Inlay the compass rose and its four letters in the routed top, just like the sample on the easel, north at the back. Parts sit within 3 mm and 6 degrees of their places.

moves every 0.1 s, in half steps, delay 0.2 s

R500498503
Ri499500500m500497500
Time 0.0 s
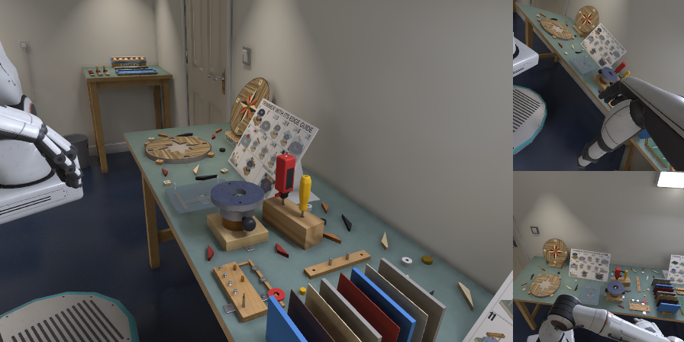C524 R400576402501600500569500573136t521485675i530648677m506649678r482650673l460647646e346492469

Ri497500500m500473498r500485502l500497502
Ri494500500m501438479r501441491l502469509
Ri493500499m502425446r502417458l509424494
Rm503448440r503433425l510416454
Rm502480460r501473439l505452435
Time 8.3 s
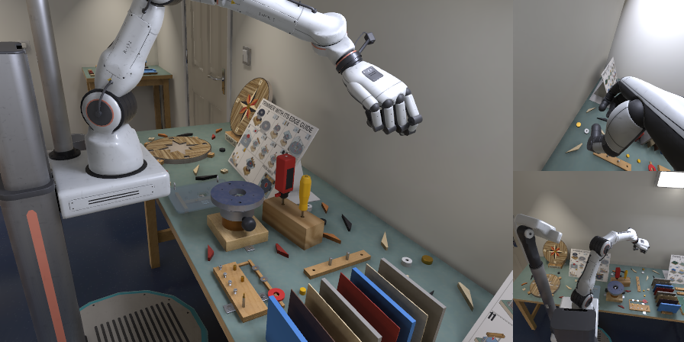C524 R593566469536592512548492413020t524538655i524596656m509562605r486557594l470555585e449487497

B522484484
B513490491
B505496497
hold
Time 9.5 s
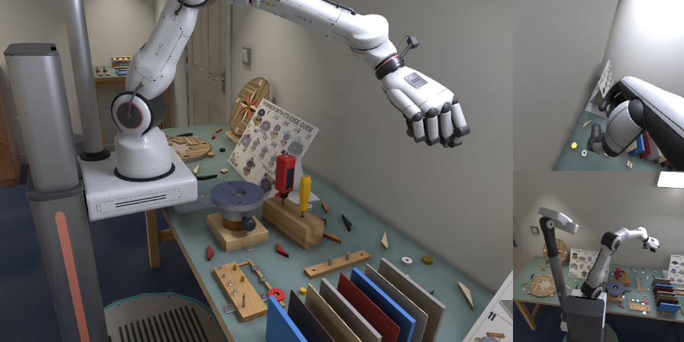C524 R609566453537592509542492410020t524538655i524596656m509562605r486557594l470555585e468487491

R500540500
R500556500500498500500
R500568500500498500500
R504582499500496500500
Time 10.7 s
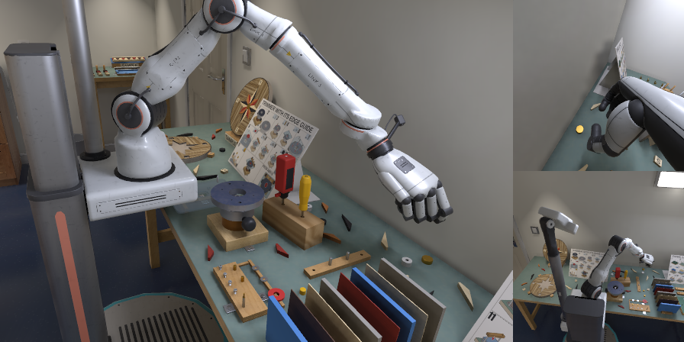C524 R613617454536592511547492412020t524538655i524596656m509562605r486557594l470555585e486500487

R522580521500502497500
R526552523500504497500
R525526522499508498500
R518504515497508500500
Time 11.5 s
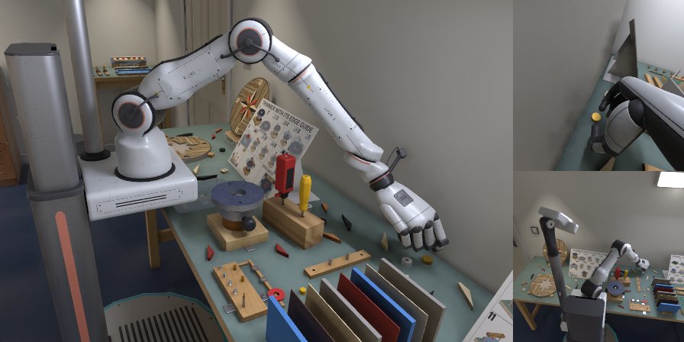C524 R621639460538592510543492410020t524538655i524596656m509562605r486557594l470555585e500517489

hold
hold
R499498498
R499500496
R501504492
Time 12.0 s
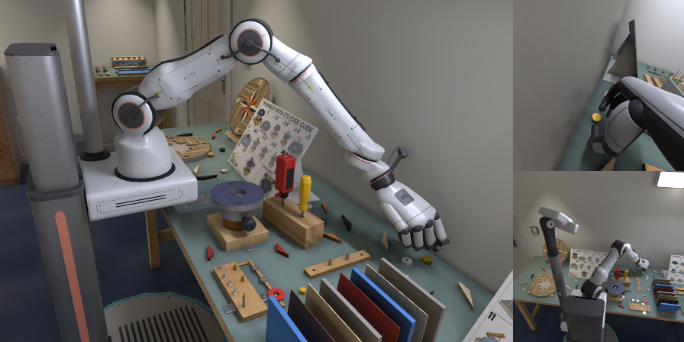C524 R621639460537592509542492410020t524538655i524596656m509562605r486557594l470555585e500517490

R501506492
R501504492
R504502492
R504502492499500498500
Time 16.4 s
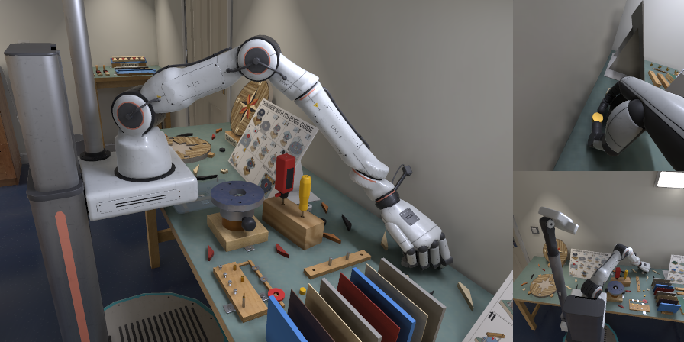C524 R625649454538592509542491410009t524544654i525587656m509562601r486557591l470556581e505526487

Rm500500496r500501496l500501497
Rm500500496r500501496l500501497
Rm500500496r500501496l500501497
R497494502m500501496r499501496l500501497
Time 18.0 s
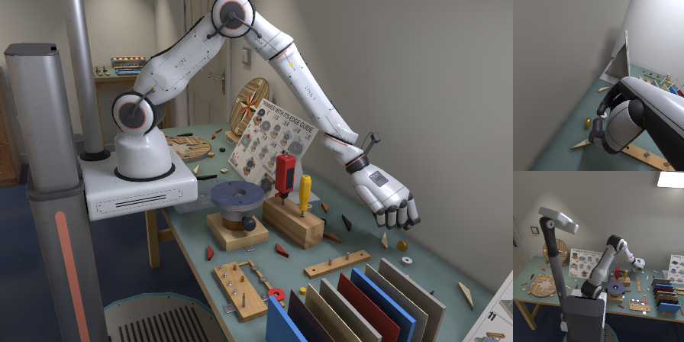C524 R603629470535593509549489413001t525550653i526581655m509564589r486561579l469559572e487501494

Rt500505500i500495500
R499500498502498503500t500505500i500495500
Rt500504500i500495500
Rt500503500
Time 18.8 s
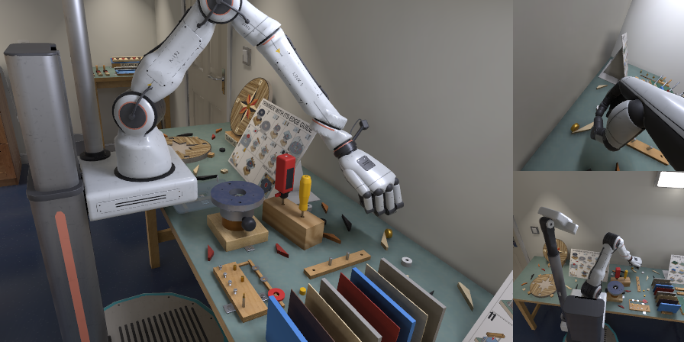C524 R596624475532594509550491414000t524557655i526576658m509562605r486557594l470555585e481496497

Rt500502499m500500496r500500496l500500496
Rm500500496r500501496l500501497
Rl500501498
Rl500501498
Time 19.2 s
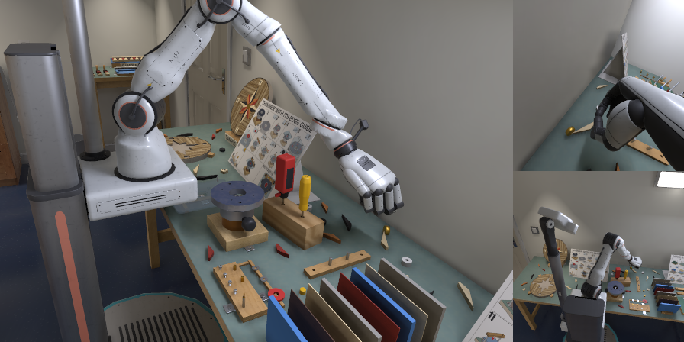C524 R596624475532594509550491414000t525557655i527574657m509562600r486557589l470556581e481496497

Rm500500499
hold
Rt500501499r500500499
hold
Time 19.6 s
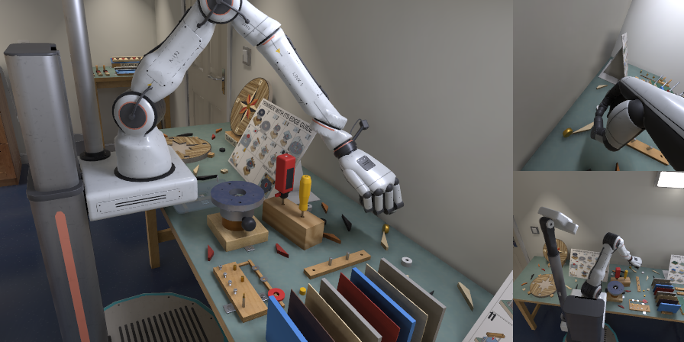C524 R596624475532594509550491414000t524557654i527574657m509562598r486558587l469557578e481496497

R498496501i500498499
R498492501
R499484498
R497476492i501499499
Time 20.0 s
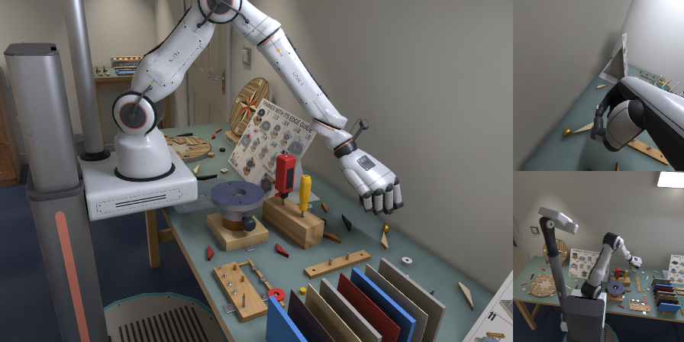C524 R596624476532594509550491414000t524556654i527574657m509562597r486558586l469557578e481496497

R495472482
R494474463
R496480452
R497490453
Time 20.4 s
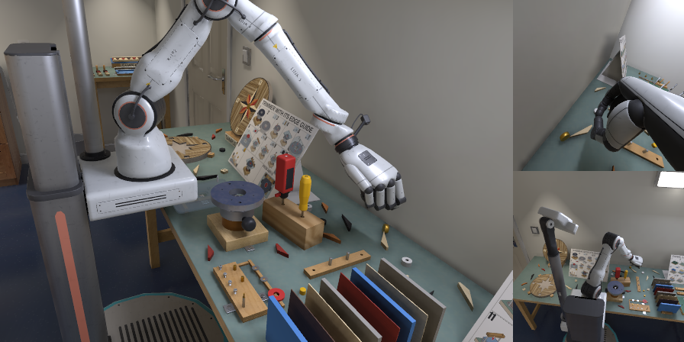C524 R596619473532594509550491414000t524556654i527574657m509562597r486558586l469557578e479494496

R496496463i500498499
R496498476
R495498486
hold
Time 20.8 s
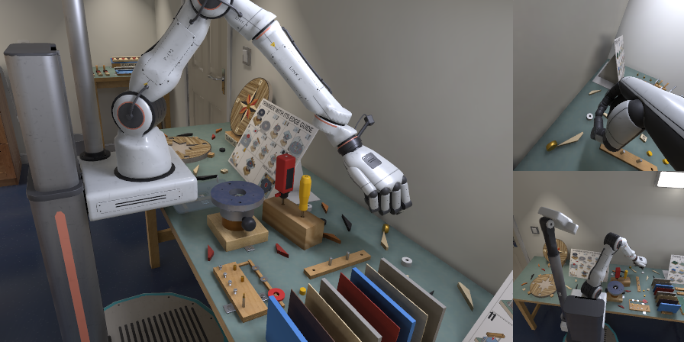C524 R595617464532594509551491414000t524556654i527574657m509562597r486558586l469557578e477493492

R499496498
hold
hold
R499496506i500499499
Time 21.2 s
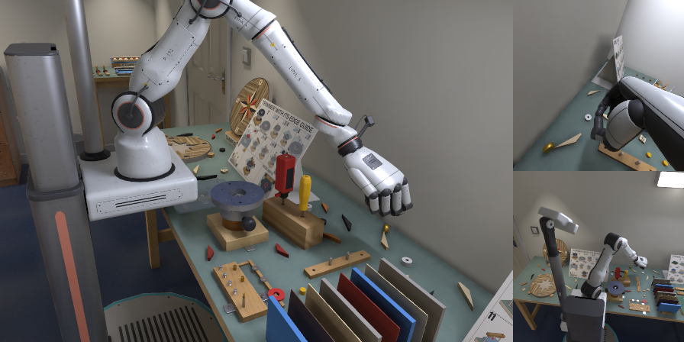C524 R595617462532594509550491414000t524556654i527574657m509562597r486558586l469557578e477493491

R502492513500496500500t500495500i499506500m500500502r500500502l501500502
R508492529498492501500t500486503i498515500m500500503r500500503l501498504
R511496544497488502500t500483502i498519500m500500503l501498504
R517504559498484504500i498513500m500500503r500500503l500498504
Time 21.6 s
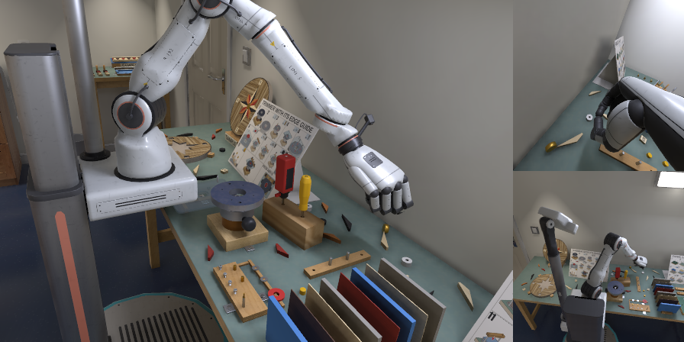C524 R596616464532594509552491415000t524554654i527578656m509562598r486558587l470557579e477493492

R521514571498482504500t500495499m499500506r500500503l500500503
R523534579496478505500r499500503
R525552580496478505500t500500499r499500503
R521558566498482501500r500499502
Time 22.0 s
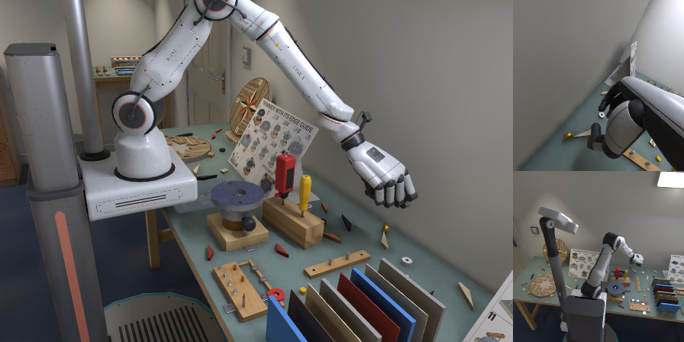C524 R600619478527596510562491422018t524539655i524594656m509561604r486558591l470555584e479494495

R513560547500486500500
R508552529500492500500
R504544517500496500500
R500532507
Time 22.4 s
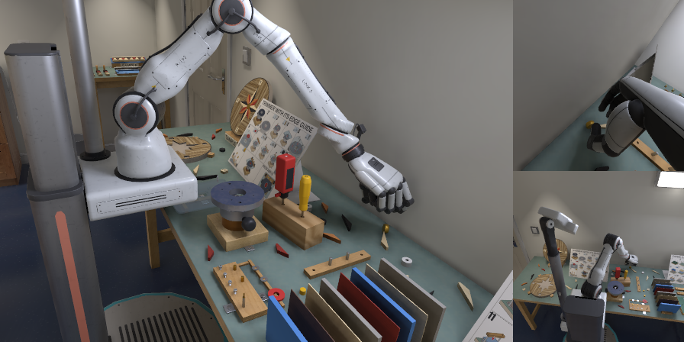C524 R604632491523597512572491431018t524539655i524595657m508561606r486557594l470555584e488501499

R500524503
R498516501
R498510501
hold
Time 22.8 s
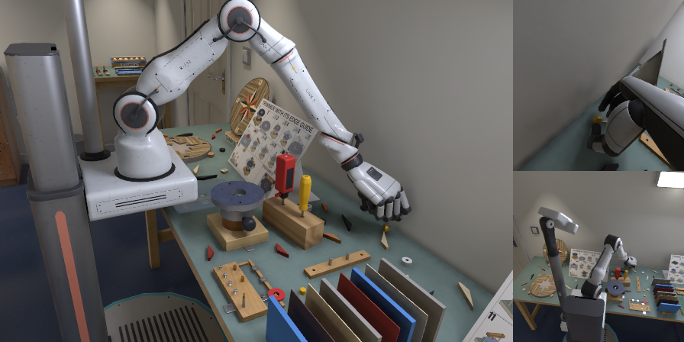C524 R605639493523597512573491432018t524539655i524595657m508561606r486557594l470555584e492506500

hold
R497498500500498500500
hold
hold
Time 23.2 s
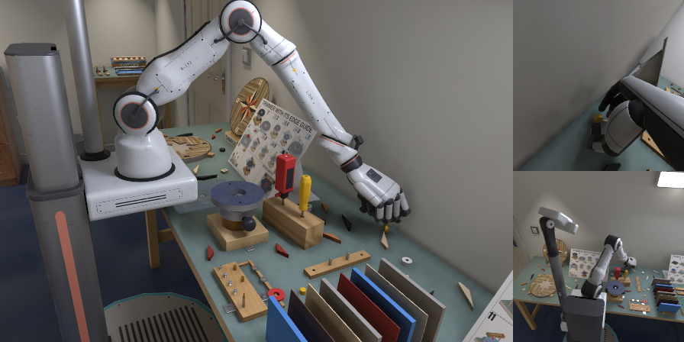C524 R605640493523597512573491432018t524539655i524595657m508561606r486557594l470555584e493507501

R506506484500496500500
R515514472500490500500
R513520476
R505518489
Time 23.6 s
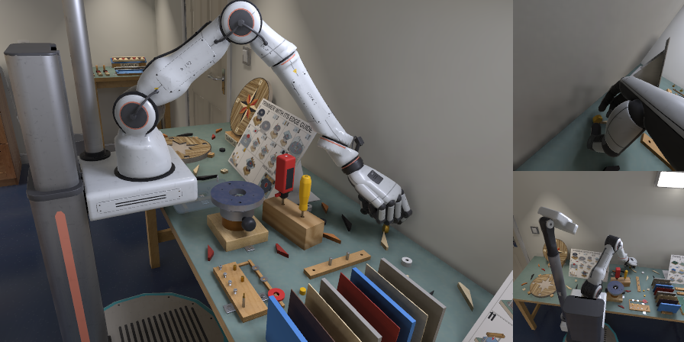C524 R606642491522597512575491434018t524539655i524595657m508561606r486557594l470555584e493507500

R499518498
R500514500
R500510500
R497506500
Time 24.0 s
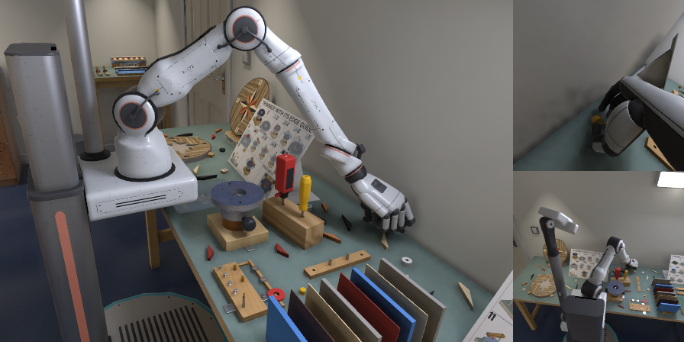C524 R607646489522597513576491436018t524539655i524595657m508561606r486557594l470555584e496511497

hold
hold
R498498501
hold
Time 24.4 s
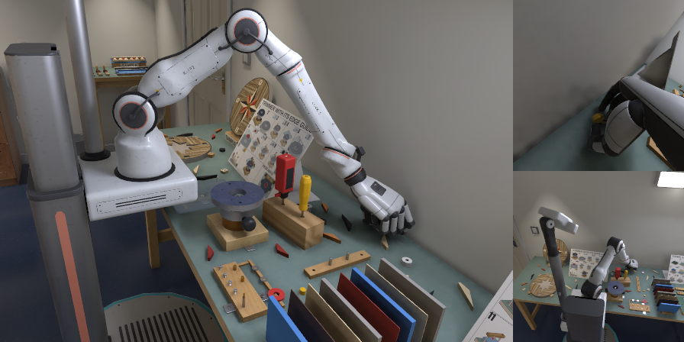C524 R607648489522597513576491436018t524539655i524595657m508561606r486557594l470555584e497512497

hold
hold
Rt500505500i500495500
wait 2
Ri501495500
Rt500501500i501495500
Rt500501500i501495500
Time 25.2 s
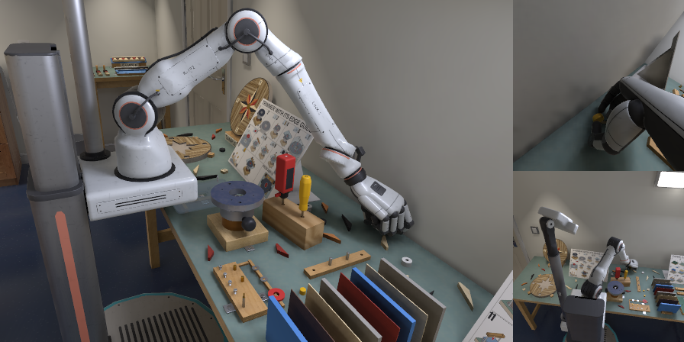C524 R607648489522597513576491436011t524544655i524591657m508561606r486557594l470555584e497512497

Rt500503500i500495500
Rt500503500i500495500
Rt500504500i500495500
Rt500504500i501494500
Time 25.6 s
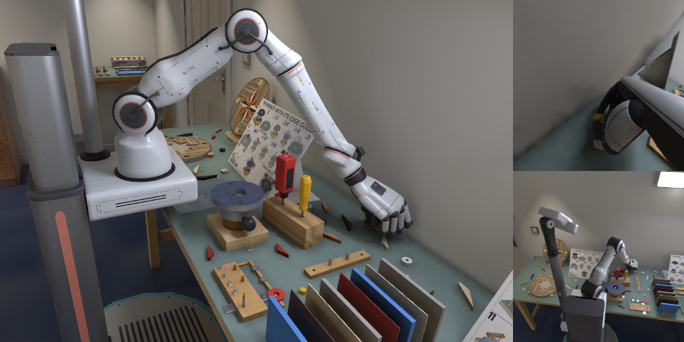C524 R607648489522597513576491436007t524545655i525586657m508561606r486557594l470555584e497512497

Rt500504500i501494499
Rt500499499i500498498
Rt500502498i500497498m500500498r500500498l500500499
Rt501504497i501496497m500499495r500500496l501500496
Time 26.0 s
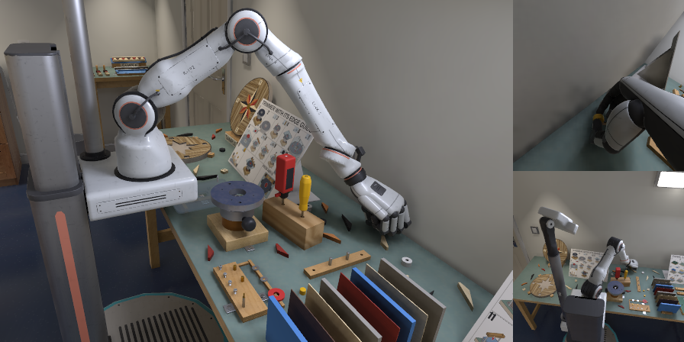C524 R607648489522597513576491436000t524549655i526580658m508561606r486557594l470555584e497512497

Rr500500496l501501496
Rt500505498i500496498m500500495r500500496l501501496
Ri500496499m500500495r500500496l501501496
Rt500505499m501500496r500501496
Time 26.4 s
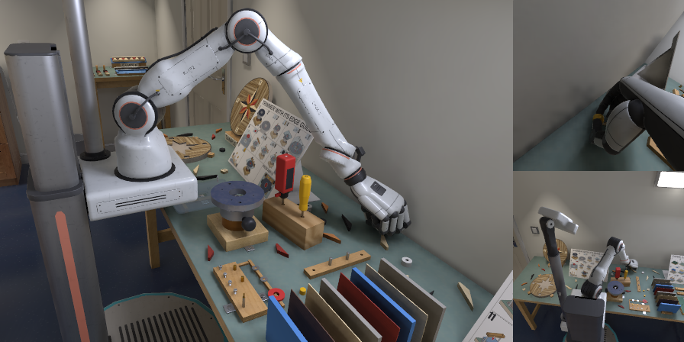C524 R607648489522597513576491436000t525549654i527579656m509561601r486557590l470556581e497512497

Rm500500496r500501496l500501497
R497496500m500500496r500501496l500501497
R497492500i501495498m500500496r499501496l500501497
R498486501m500501496r499501497l500501497
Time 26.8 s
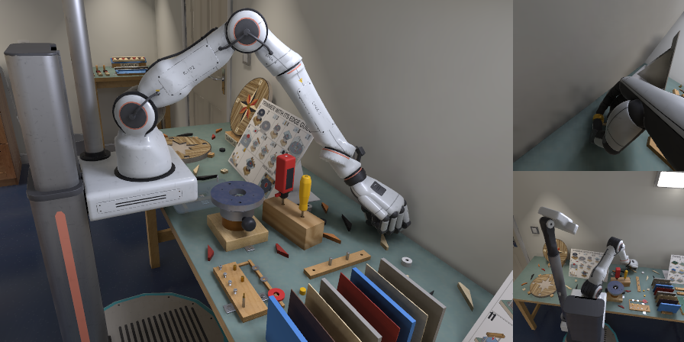C524 R607648489522597513576491436000t524550654i526579657m509561596r486557585l470557577e497512497

R498480501
R497472500m500502498r500502498l500501499
R496464501
R494454502
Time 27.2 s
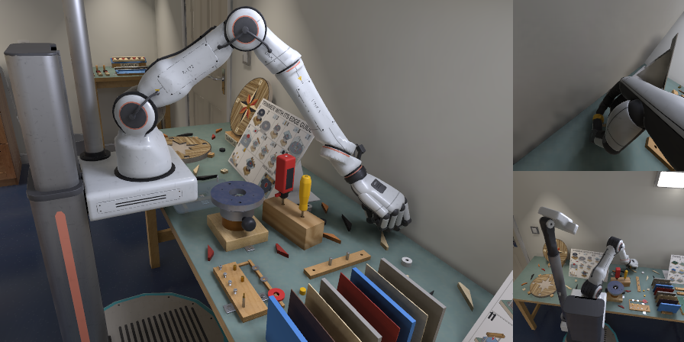C524 R607645489522597513576491436000t524550655i526579657m509562591r486558581l469558573e496510497

R489446505m500501499r499502499
R483432507
R474426511
R464418518500502503500
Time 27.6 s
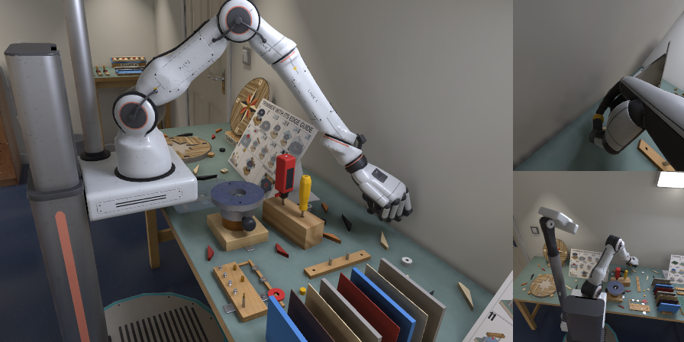C524 R606636489523597513576491436000t524550655i526579657m509564589r486560580l469559573e491505498

R451412524
R438410534501504504500
R424414541499504506500
R416420547499504506500
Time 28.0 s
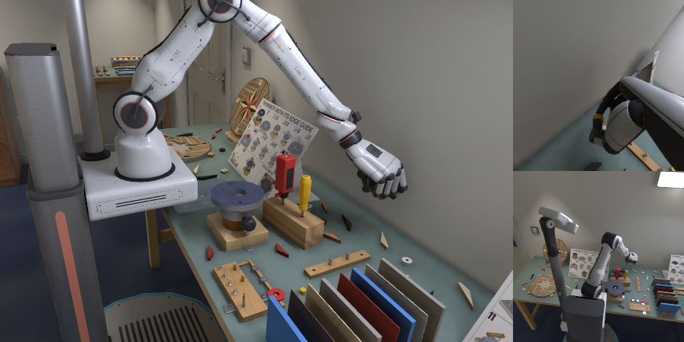C524 R599619493523597513575491435000t524550655i526579657m509564589r485561580l469559572e478494499

R407426553500504507500
R404436555500504507500
R400442560500504507500
R399450561500504510500
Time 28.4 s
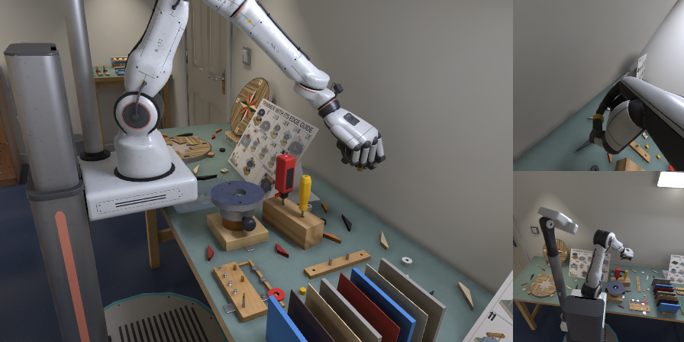C524 R582601502521597511573492432000t524550655i526579657m509564589r485561580l469559572e458482502

R398458564500504510500
R395466566501504509500
R396472568501506509500
R396476571500506510500
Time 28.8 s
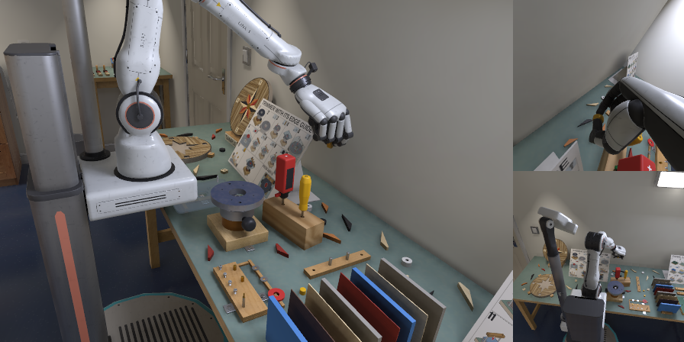C524 R560590516518598510570494429000t524550655i526579657m509564589r485561580l469559572e438477502

R395484573500506510500
R396490575501504509500
R395496576502504510500
R397498577502506510500
